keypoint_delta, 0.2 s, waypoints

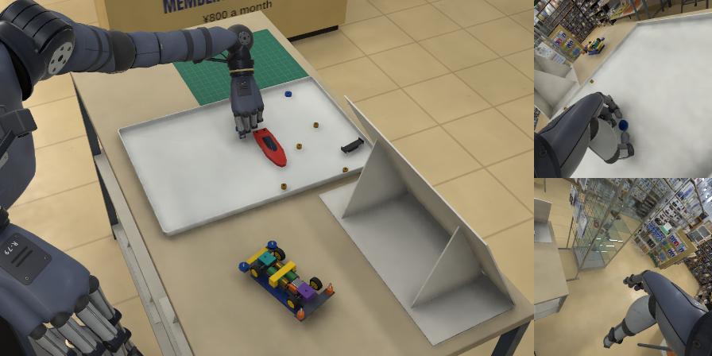R -190 542 341, 0 100 0, 91 0 -43, 96, tips 15 -12 123, 21 106 124, 4 106 125, -13 107 122, -28 104 102. L -65 1010 1200, 0 100 0, -17 0 99, 16, tips 17 -25 107, 17 -68 107, 6 -44 74, -10 -40 66, -21 -39 60. Base. Camera 1010, 0 70 71, 100 0 0

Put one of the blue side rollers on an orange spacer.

R500500500t500500500 L500501500500501496499501505t501496500i500504501m500500500r500500499l500500500 B500500500
